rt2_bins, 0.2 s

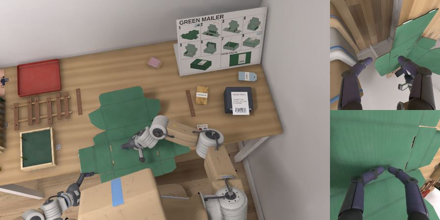R 375 21 21, 13 42 -90, -4 91 42, 9, tips 0 -11 144, 0 15 147. L 242 195 30, 43 -58 -69, 86 4 50, 60, tips 0 39 146, 0 -38 146. Base. Camera 9 -77 1438, 34 -7 -94, -18 -98 0

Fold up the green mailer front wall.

0 128 128 128 128 128 128 202 128 128 128 128 128 128 132 105 113 128 128 127 133 128 128 128 128 128 128 128 128 128
